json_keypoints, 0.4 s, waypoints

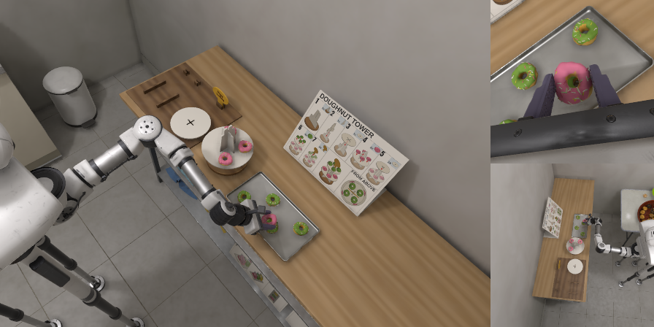R 696 -504 85, 62 -45 -64, -59 -80 -1, 47. Base. Camera 200 -716 1247, 45 31 -84, 63 -77 6
{"arm": {"points": [621.5, -450.5, 162.0, 715.5, -477.6, 85.0, 676.0, -531.1, 84.3]}, "base": [0.0, 0.0, 0.000]}

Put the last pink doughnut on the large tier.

{"arm": {"points": [629.9, -347.0, 187.8, 719.0, -384.5, 109.4, 673.4, -432.7, 108.7]}}
